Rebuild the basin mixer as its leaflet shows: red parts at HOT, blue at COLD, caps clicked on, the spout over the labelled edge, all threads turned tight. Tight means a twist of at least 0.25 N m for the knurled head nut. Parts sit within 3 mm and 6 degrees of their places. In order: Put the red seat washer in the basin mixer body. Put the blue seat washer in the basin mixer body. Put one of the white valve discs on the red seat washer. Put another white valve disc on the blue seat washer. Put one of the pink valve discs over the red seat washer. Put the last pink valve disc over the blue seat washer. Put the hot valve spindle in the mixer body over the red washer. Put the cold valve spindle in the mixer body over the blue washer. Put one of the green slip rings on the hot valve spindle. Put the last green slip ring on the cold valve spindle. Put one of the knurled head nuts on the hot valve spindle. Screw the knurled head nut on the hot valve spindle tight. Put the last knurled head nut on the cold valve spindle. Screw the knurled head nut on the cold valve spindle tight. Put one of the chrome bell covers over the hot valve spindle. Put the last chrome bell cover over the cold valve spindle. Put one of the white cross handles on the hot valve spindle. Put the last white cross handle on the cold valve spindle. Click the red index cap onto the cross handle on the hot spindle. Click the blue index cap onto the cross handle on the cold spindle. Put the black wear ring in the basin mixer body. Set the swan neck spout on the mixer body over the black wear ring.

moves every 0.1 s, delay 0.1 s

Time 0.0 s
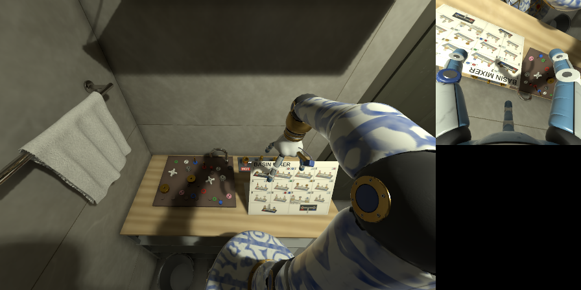C545 R563619339500600501402500519142t500418647i571541647m429541647e546534262

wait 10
R500499500t500506500i495497500m505497500
Rt500512500i490494500m510494500
R500499500t500511500i490494500m510494500
Rt500509499i491495499m509495499
Rt500506500i491495500m509495500
Rt500505500i490495500m510495500
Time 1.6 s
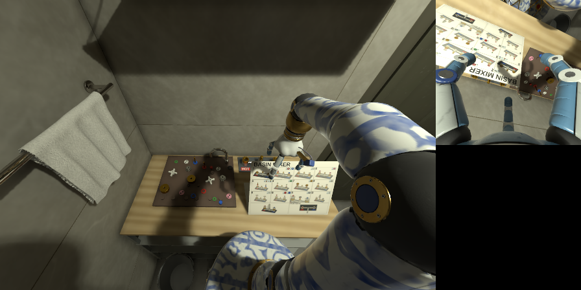C545 R563618339500600501402500519118t500433647i558533647m442533647e546534262

Rt500506500i490494500m510494500
Rt500507500i490494500m510494500
Rt500508500i490494500m510494500 B501501503
Rt500508500i490494500m510494500 B505505514
Rt500508500i490494500m510494500 B511511531
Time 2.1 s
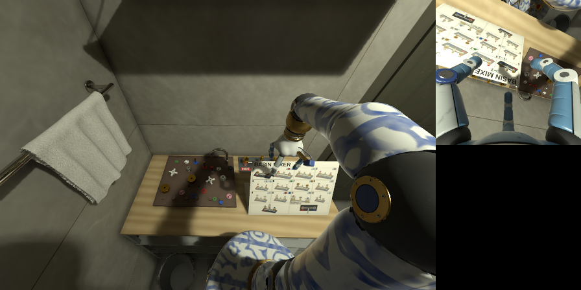C545 R562618339500600501402500519085t500444647i541524647m459524647e546534263

Rt500508500i490494500m510494500 B516515545
Rt500508500i489494500m511494500 B518517549
Rt500511500i495497500m505497500 B515514542
Rt500512500i495497500m505497500 B509509527
Rt500512500i497498500m503498500
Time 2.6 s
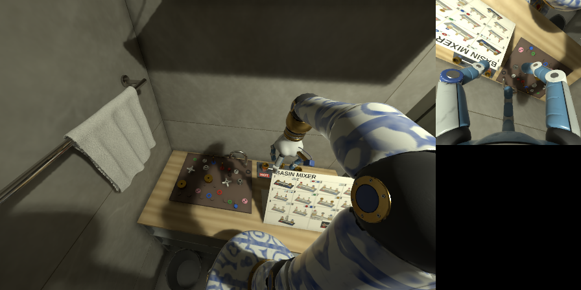C545 R563618339500600500402500519058t500457647i530517647m470517647e547534261

Rt500503500i495497499m505497499
Rt500512496i483490493m517490493
Rt500504500i499500500m501500500
Rt500508498i494497498m506497498
Rt500499502i508505503m492505503
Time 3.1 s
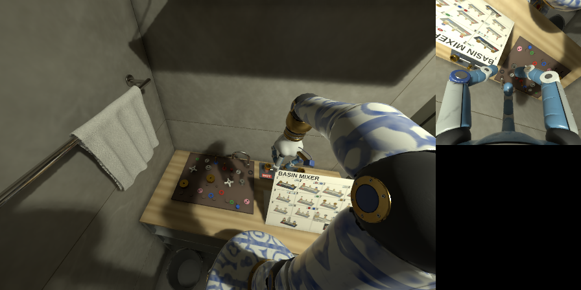C545 R563618339500600501402500519035t500471646i521512645m479512645e546534262

hold
Rt500497501
hold
hold
R497499501
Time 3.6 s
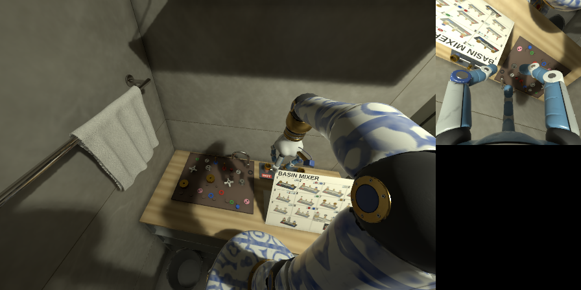C545 R562618339500600501402500519045t500469646i526515647m474515647e546534262

R492501502
R484512505
R476526507500501500500
R470537509
R466543510500501500500
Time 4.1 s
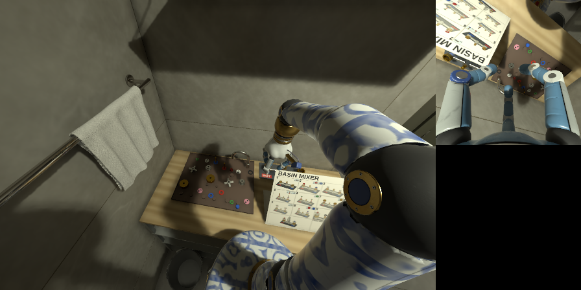C545 R555626341500600500402500520045t500469646i526515647m474515647e546534265

R464545511500502500500
R463546511
R463546510501501501500
R463546510501501501500
R463546511
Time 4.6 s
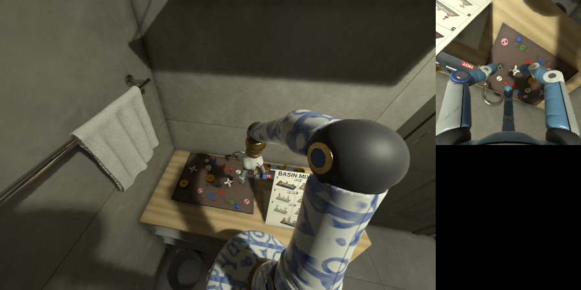C545 R533653348500600499403500523045t500469646i526515647m474515647e543540285

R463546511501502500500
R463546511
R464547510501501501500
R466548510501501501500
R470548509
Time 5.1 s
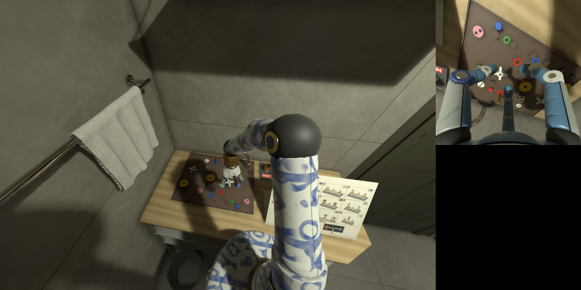C545 R516675353500600499403501525045t500469646i526515647m474515647e536550301

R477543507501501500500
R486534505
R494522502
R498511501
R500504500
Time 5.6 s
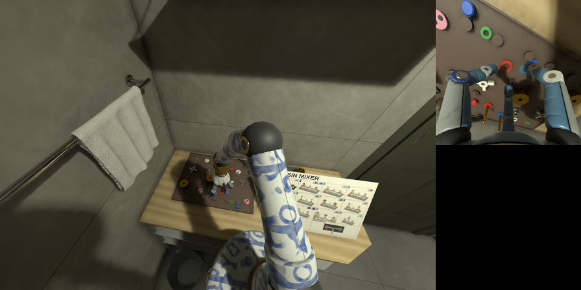C545 R507693356501600500403501526045t500469646i526515647m474515647e527564314

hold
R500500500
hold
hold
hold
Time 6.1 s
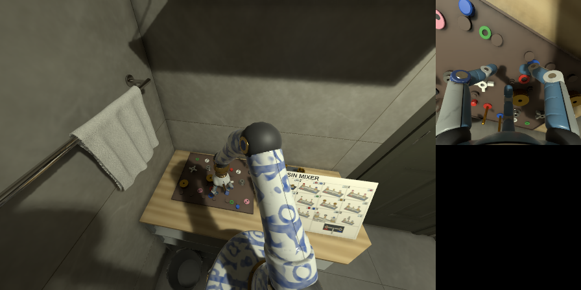C545 R507694356500600500403500526045t500469646i526515647m474515647e527564314

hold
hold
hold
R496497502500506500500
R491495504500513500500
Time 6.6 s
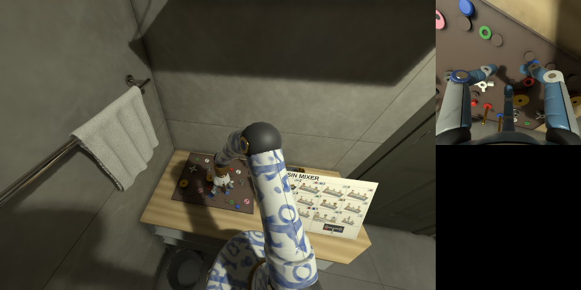C545 R507693356500600500404500529045t500469646i526515647m474515647e526564314

R483497508500525500500
R477500512500536500500
R474501513500538500500
R478501511500533500500
R485502507500522501500
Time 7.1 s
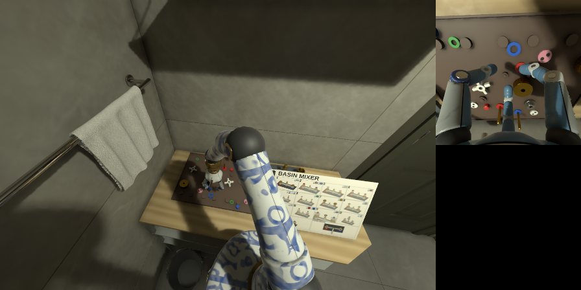C545 R496693362500600500435500576045t500469646i526515647m474515647e516568314

R493504503500511501500
R498503501
hold
hold
hold
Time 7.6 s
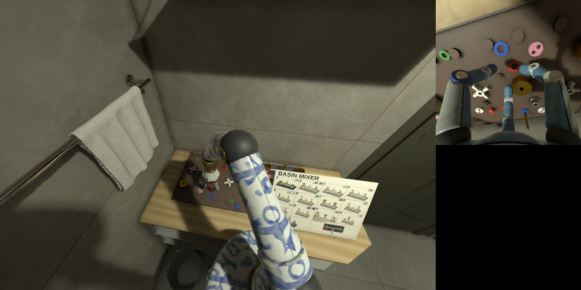C545 R494694363500600500443500582045t500469646i526515647m474515647e514570314

hold
R498497499500503500500t500494500i506503500m494503500
R494495497500507500500t500489500i510506500m490506500
R488496494500515499500t500484500i514508500m486508500
R482498492500522499500t500483500i515509500m485509500
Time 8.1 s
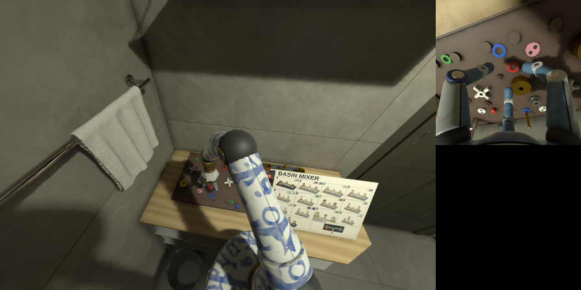C545 R491693362500600500453500588066t500458646i535520647m465520647e512569312

R481500492500523499500t500483500i516509500m484509500
R484502493500520500500e480503490
R490503495500513500500e486503493
R495503497500506500500e493503498
R499502499500502500500e498501500
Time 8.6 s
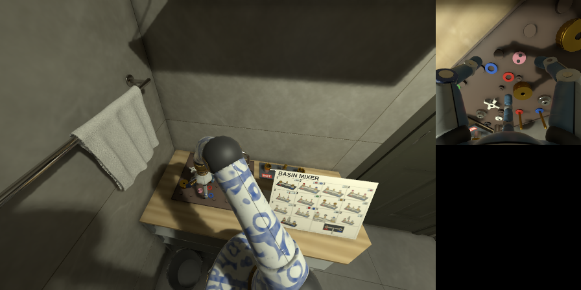C545 R484693359500600500480500598100t500442646i550529647m450529647e504570309

hold
hold
hold
hold
R500507500
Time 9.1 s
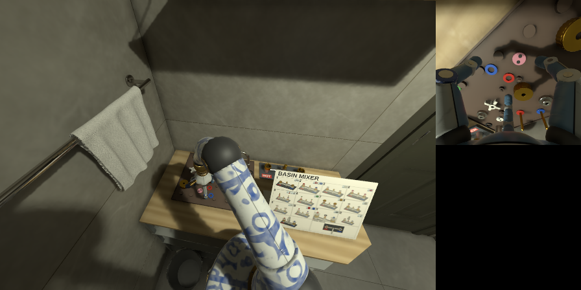C545 R484694359500600500481500598101t500442646i551529647m449529647e504570309

R499515500
R499518500
R499516500
R500511500
R500507500
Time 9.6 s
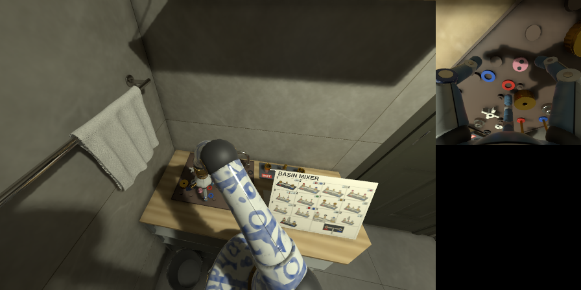C545 R484702359500600500481500598101t500442646i551529647m449529647e502576312

hold
hold
hold
R501500500
R500501500
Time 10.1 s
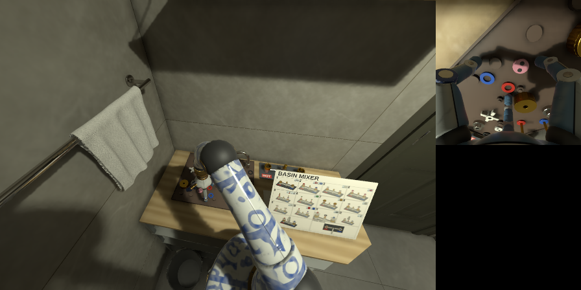C545 R484703359500600500481500598101t500442646i551529647m449529647e502576312

R500502500
hold
R501501500
R500502500
R500502500
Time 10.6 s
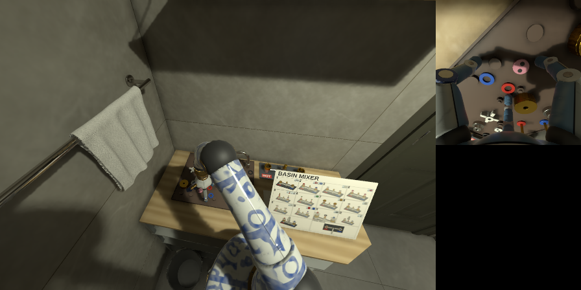C545 R484704359500600500481500598101t500442646i551529647m449529647e502577312

R500501500
R500500500
hold
hold
hold
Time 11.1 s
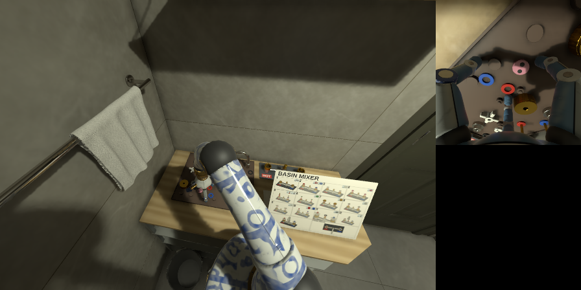C545 R484704359500600500481500598101t500442646i551529647m449529647e502577312

hold
hold
Rm501500500
R500499500
R499499498
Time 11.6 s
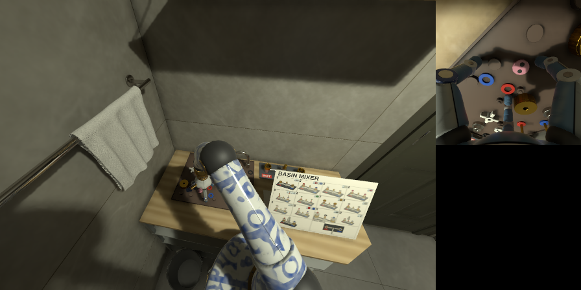C545 R484704359500600500481500598101t500442646i551529647m449529647e502577312

R497499497
R494500494
R492500493
R492500493
R495499496m499500500
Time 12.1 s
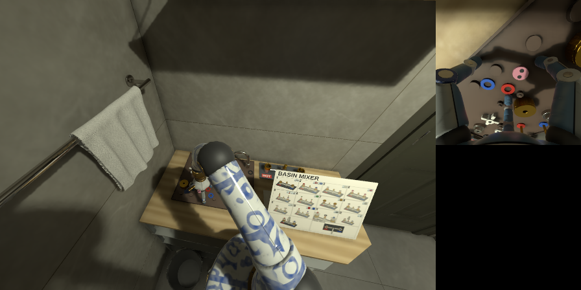C545 R481704357500600500481500598101t500442646i551529647m450529647e500576311

R501495501
R507491506
R512487511
R514485513
R512487511
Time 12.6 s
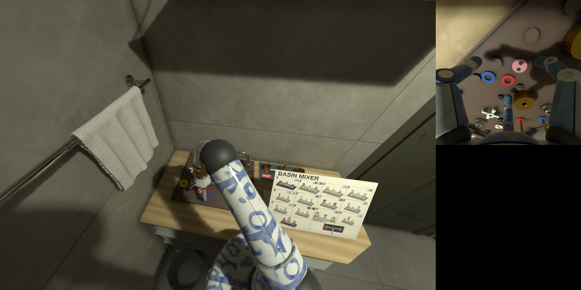C545 R484699360500600500481500598101t500442646i551529647m449529647e503573311

R508490507
R504495504
hold
hold
hold
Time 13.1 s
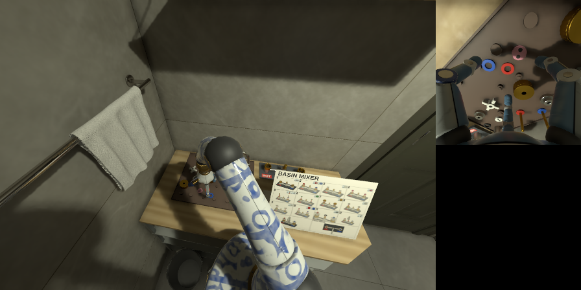C545 R487696362500600500481500598101t500442646i551529647m449529647e505572311

hold
R501500500500508500500t500505500i496498500m504498500
R502501500500516500500
R501502500500515500500i496498500m504498500
R501502500500510500500t500502500i496497500m504498500
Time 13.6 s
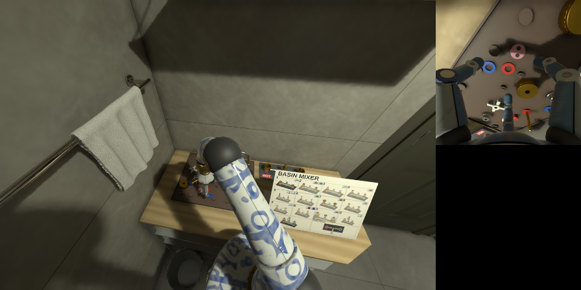C545 R487697362500600500497500600093t500446646i547528647m452527647e504573311

R501502500500506500500i496497500m504497500
R501502500t500501500i496497500m504497500
Rt500503500i496498500m504497500
R500501500t500505500i496498500m504498500
R500502500t500505500i496498500m505498500
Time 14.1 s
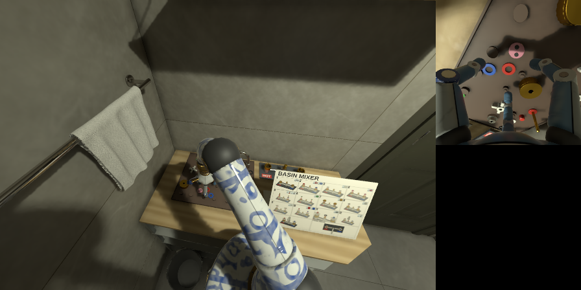C545 R487698362500600500502500600082t500450646i542524647m458524647e503573311

R500502500t500505500i496498500m505498500
R500502500t500505500i496498500m504498500
R500502500t500505500i496497500m504497500
R500502500t500505500i496497500m504497500
R500502500t500505500i496497500m504497500
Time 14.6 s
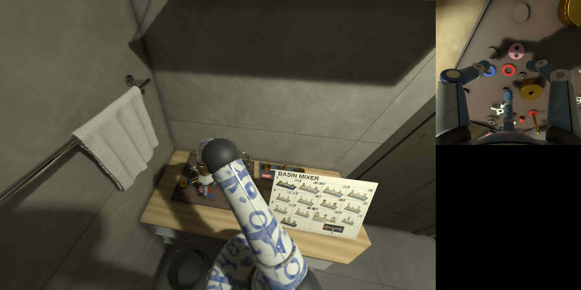C545 R487699362500600500502500600069t500457646i537521647m464521647e503574311

R500502500t500505500i495498500m505498500
R500502500t500505500i495498500m505498500
R500502500t500505500i495498500m505498500
R501502500t500505500i495497500m504497500
R501502500t500505500i495497500m504497500
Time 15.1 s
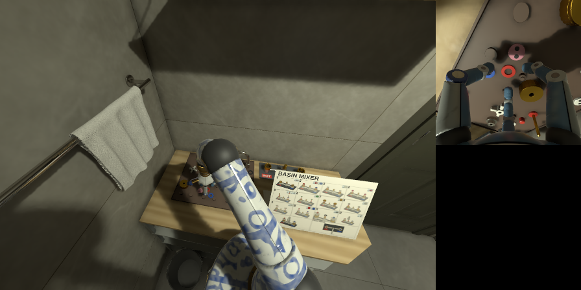C545 R487700362500600500502500600054t500465646i530518647m470517647e503575312

R500502499t500505500i495497500m504497500
R500504500t500505500i495497500m505497500
R500507500t500505500i495497500m505498500
R500507500t500505500i495497500m505498500
R500505500t500505500i495497500m505497500
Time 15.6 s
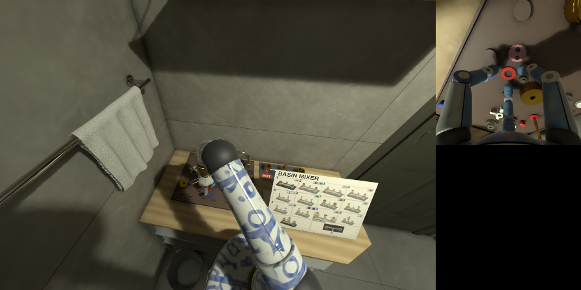C545 R488703362500600500502500600036t500473646i522513647m478513647e503577313

R500503500t500505500i495497500m504497500
R500502500t500505500i495497500m504497500
Rt500505500i495497500m505497500
Rt500505500i495497500m505497500
Rt500505500i494496499m505497500
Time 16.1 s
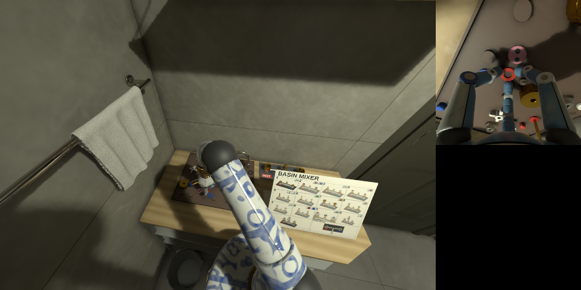C545 R487703362500600500502500600023t500481647i517510648m483509647e503577313

Rt500499500i493496499m501500499
Rt500504498i492495496m507496496
Rt500506497i491495495m509495495
Ri493496496m507495497
Ri493496496
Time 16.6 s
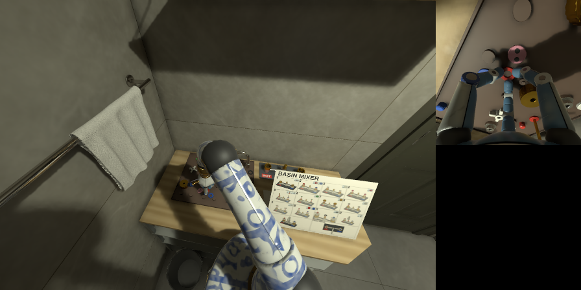C545 R487703362500600500502500600015t500485645i513508646m487508646e503577313

R500501499t500503499i493496496m507496497
R501495499t500504498i492495496m508496496
R503488500t500505498i491495495m509495495
R512482504t500506497i490494494m510495495
R523480508t500507497i488494494m511494494
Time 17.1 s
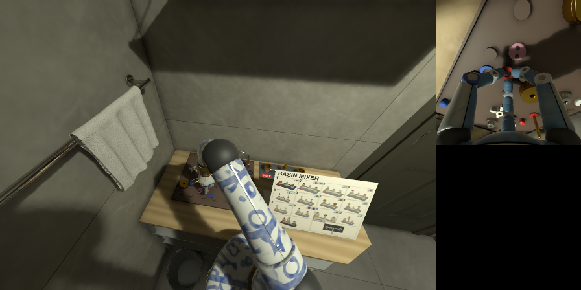C545 R488700362500600500502500600015t500484645i514507646m487507646e503576312

R537480513t500508496i487493493m512493493
R548481517
R554484519t500510495i485492491m514492492
R555486520
R555488521
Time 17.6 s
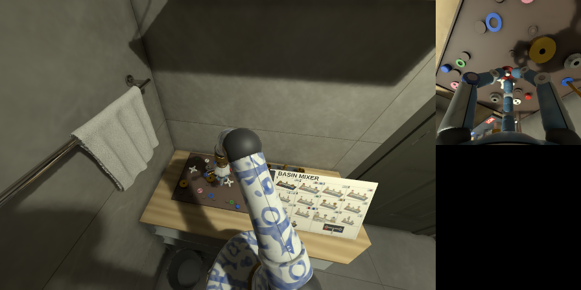C545 R514690371500600500502500600015t500484645i514507646m487507646e520568315

R555489520
R555491520500500500500
R556491521
R556492521
R556492521
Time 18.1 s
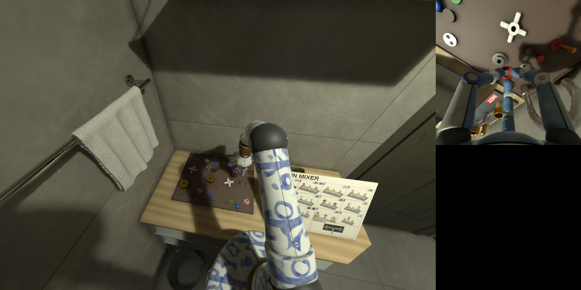C545 R541685380500600500502500600015t500484645i514507646m487507646e533568319

R556493521
R556494521
R556495521
R554496520
R543500516
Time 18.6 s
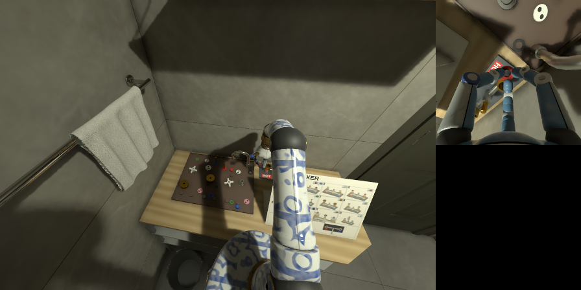C545 R574682392500600499502501600015t500484645i514507646m487507646e553578325

R530503511
R516505506
R507505503
R502503501
hold
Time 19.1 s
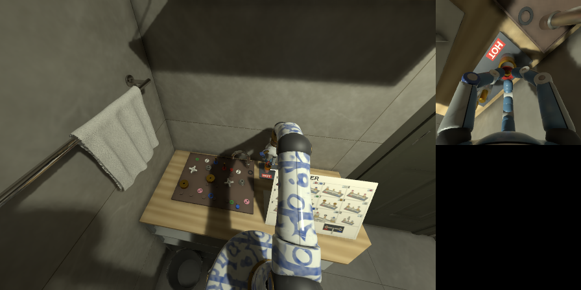C545 R582684395500600499502501600015t500484645i514507646m487507646e558584327

R500500500
hold
hold
hold
R501506501500500501500
